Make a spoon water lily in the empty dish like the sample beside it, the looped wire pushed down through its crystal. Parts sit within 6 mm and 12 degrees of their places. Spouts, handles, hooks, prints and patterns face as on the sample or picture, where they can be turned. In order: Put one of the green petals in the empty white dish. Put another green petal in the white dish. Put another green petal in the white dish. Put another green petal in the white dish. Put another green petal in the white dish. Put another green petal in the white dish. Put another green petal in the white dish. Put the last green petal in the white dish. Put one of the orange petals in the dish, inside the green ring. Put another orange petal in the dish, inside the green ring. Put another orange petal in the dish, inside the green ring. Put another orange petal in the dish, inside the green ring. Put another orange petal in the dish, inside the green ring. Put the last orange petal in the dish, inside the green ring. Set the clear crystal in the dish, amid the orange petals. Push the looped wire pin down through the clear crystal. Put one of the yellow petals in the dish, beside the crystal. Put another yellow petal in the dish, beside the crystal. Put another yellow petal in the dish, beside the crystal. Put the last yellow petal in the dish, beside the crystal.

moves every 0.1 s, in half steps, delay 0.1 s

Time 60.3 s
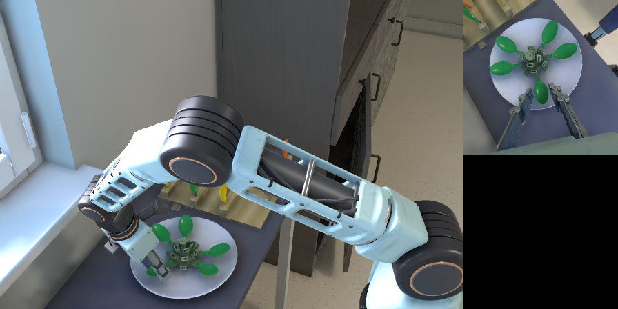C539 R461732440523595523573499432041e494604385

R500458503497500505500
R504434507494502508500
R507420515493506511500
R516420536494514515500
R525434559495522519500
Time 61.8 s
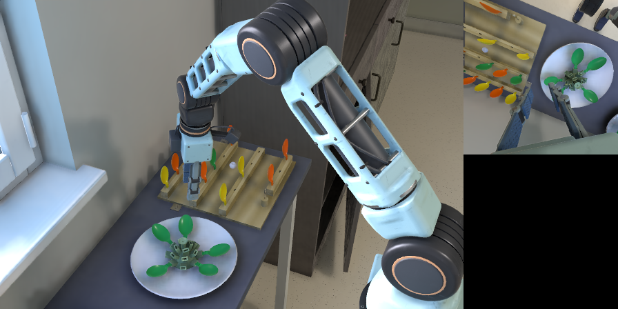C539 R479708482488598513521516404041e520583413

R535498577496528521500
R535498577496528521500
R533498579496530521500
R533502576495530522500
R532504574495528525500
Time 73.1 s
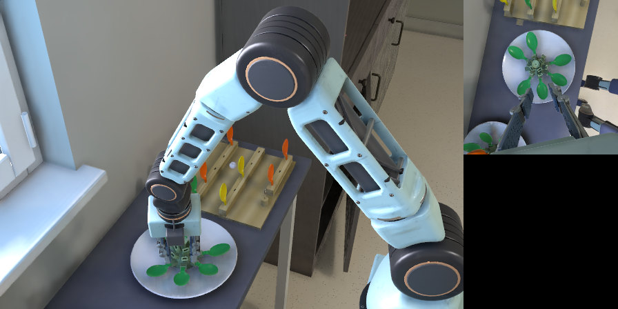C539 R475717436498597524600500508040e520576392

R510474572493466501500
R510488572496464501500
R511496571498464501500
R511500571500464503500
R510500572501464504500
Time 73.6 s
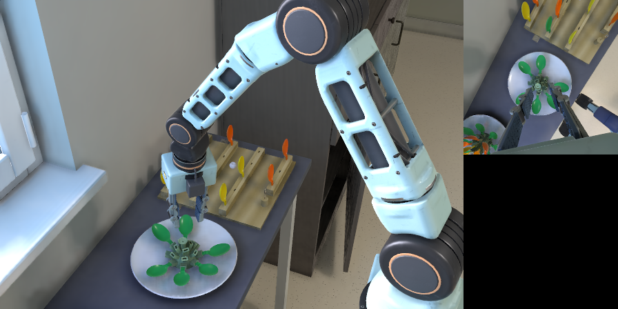C539 R478707457491598516591501541040e532573410

R510500572502464506500
R508502571505464506500
R510500569506464508500
R510500569508466506500
R510500572509466508500
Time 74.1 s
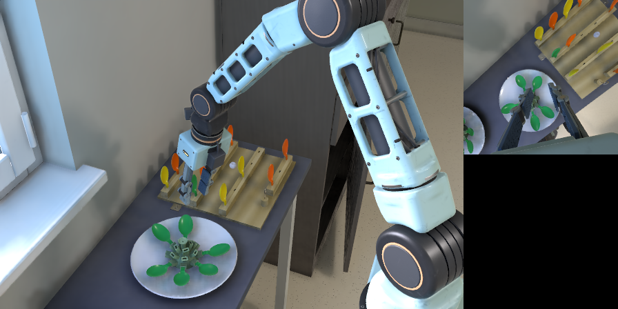C539 R481708476481597513571504570040e541577426

R510504569509466508500
R510508569512466511500
R506516562514470514500
R500532551515476519500
R496542539515482521500
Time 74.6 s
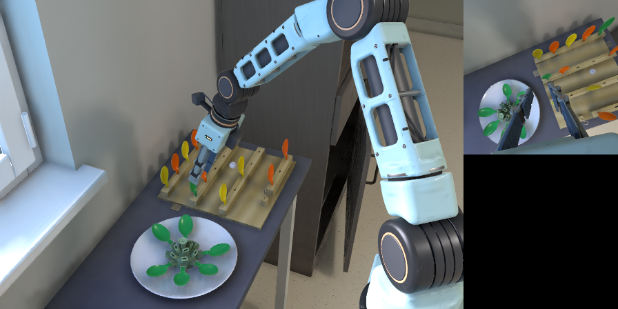C539 R483709495467593515546502589040e553584441

R496542524512490521500
R495536509510496518500
R496522501504500512500
R497510500
hold
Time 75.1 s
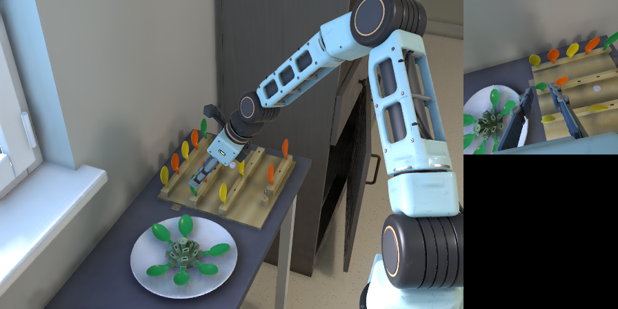C539 R482719501451585520538500593040e565595452

hold
hold
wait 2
R494510502501500502500
R490518503
R488522504
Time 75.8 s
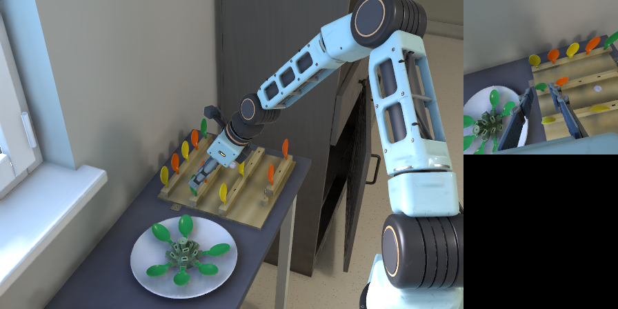C539 R481719501451585520538500592040e564596453

R487522506
R489522506
R491518505
R494508502
hold
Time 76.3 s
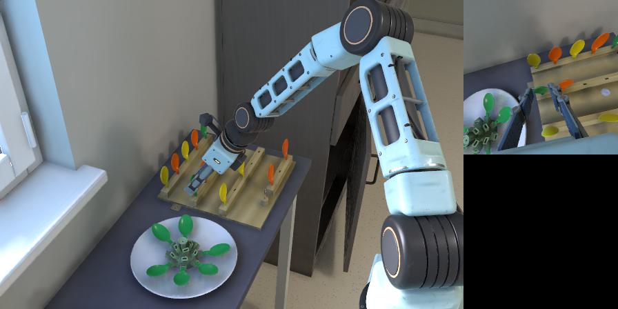C539 R478726502450584520538500592040e561601456

hold
R500500500500500500489
hold
hold
hold
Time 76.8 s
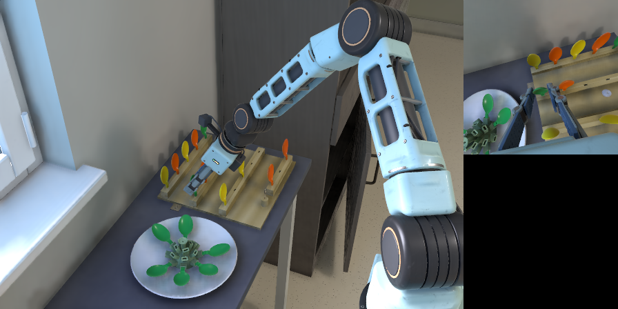C539 R477726502450584520538500592033e561601456

hold
hold
hold
hold
R498480501
R498456501
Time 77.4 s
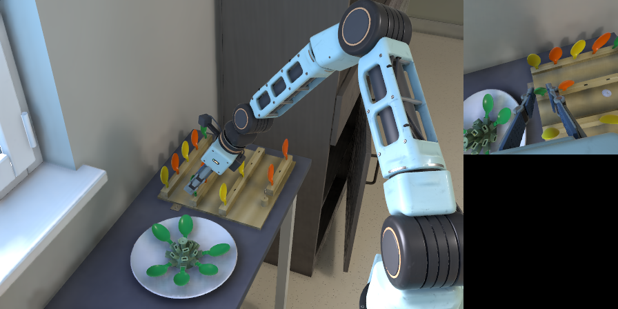C539 R477726502450584520538500592030e561601456

R499430498497504500500
R499416496492510499500
R501424492483518498500
R504444486479524496500
R506462485476526496500
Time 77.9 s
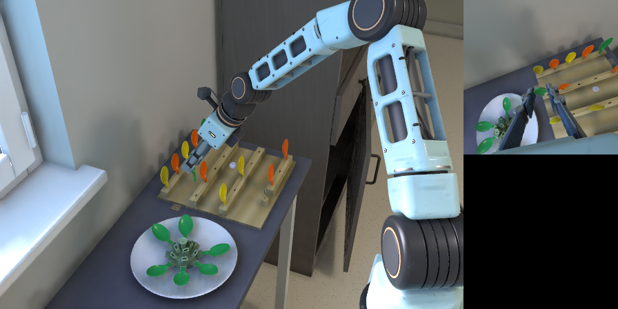C539 R478707501453587518548508588030e562589448

R507476484475528495500
R509486482477530493500
R509490482478528492500
R509494482478528492500
R509498482478530492500
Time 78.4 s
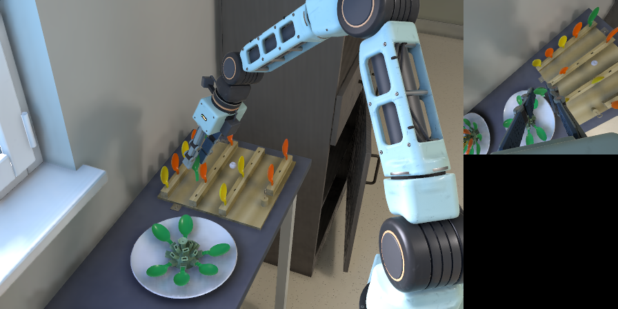C539 R480701496462592509570521568030e556583441

R509500482479530494500
R509500482481530492500
R510500484481530492500
R509500482481532492500
R510500481481532492500
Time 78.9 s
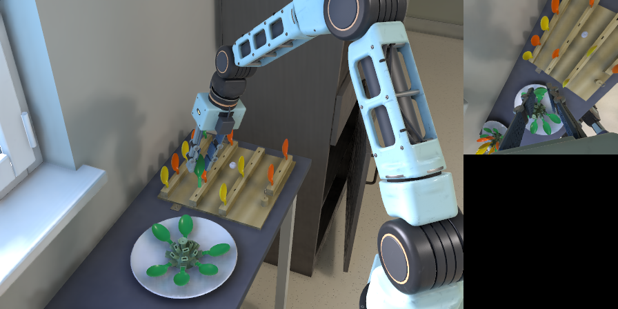C539 R483701492471596501588526540030e551582438

R509500480482532494500
R509500482482532494500
R510500481482532494500
R512502483485532494500
R510502481485532494500
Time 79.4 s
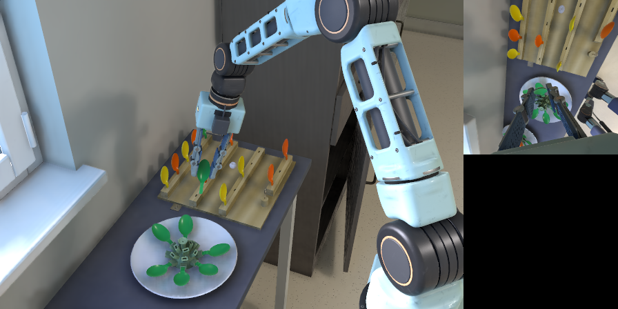C539 R485701486476597493597525507030e547582436

R509500482483532495500
R508500481483532495500
R510500481482532494500
R509500480483532495500e503500500
R510502481485534494500e504500502
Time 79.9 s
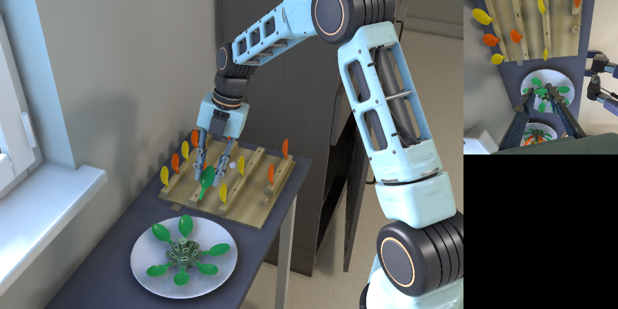C539 R488701481477596485595518473030e545581434

R510506481483534495500e501500502
R509514482482532497500
R509526482481530495500
R509546482477528498500
R507568484476526502500
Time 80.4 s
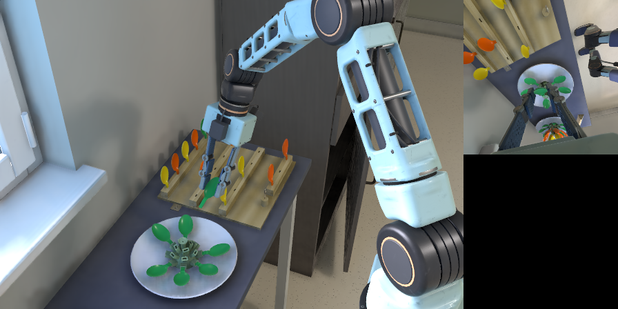C539 R490706476476594476582507443030e546583436

R505584491478520505500
R503592495482512507500
R502580496486506509500
R500558497492502509500
R500532500
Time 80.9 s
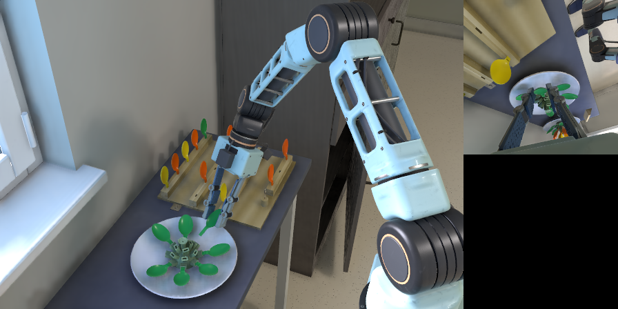C539 R492727474467587463573499432030e546598450

R500514500
R500504500500500500500
hold
hold
hold
hold
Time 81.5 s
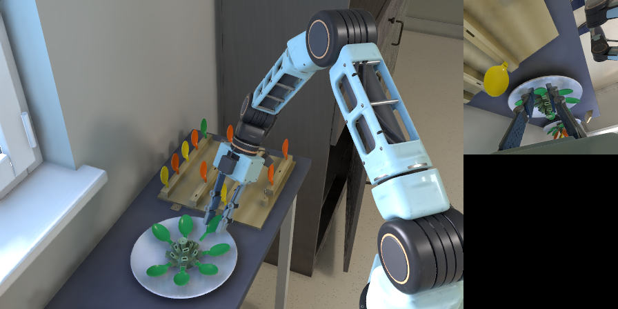C539 R492730474466586463573500432030e547602453

R497500497502502499500
R495502494
R495504494
R495504494
R495504494
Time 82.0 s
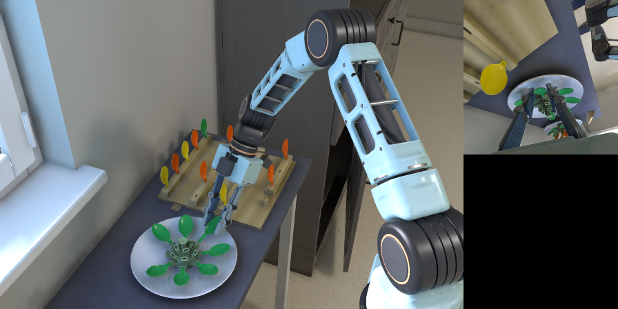C539 R491731473466587464573500432030e546601453

R495504494
R494504492
R491504492
R490506490
R492506491
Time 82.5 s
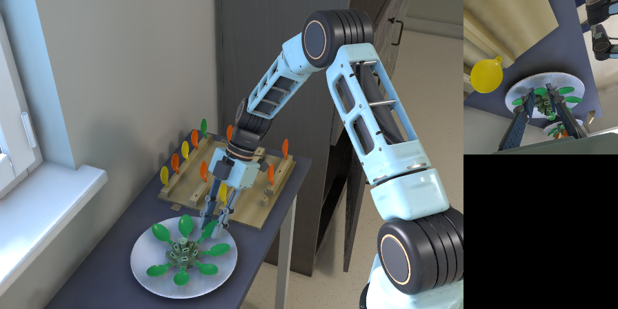C539 R489732471466587463573500432030e545602452

R496502495
R499500498
hold
hold
R499500498500502500510
hold
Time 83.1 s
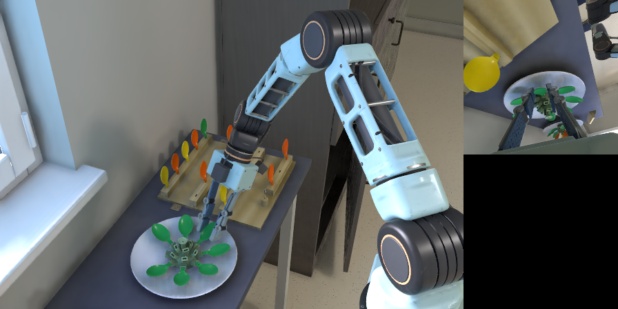C539 R488732470466587464573500431030e544602452

R500502500500500500500
hold
R500500500
hold
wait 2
R500480500503500497500
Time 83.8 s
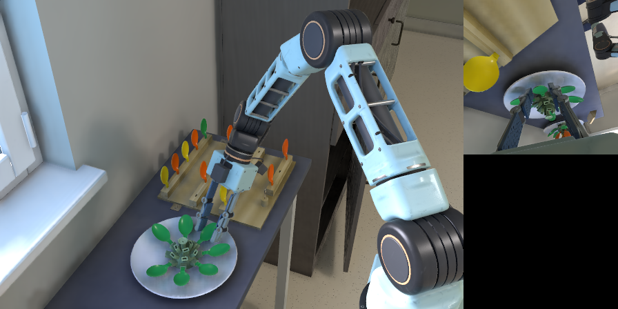C539 R488733469466587464573500431040e544602452

R500458503506500495500
R501436507511502491500
R503420516513506487500
R505420537513516487500
R506432562514524489500
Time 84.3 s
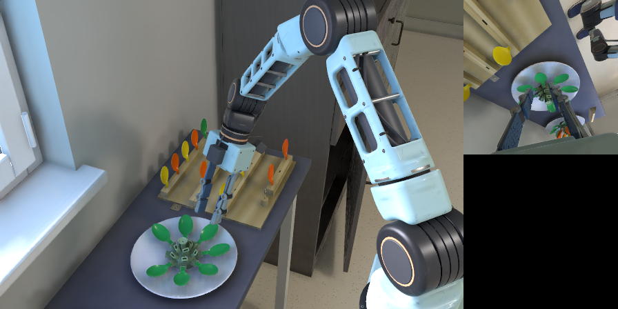C539 R488717472471592473570501428040e543590443

R508452579511530494500
R506472583509534498500e507500502
R508488586506536501500
R510494588505534503500
R507498587505534506500
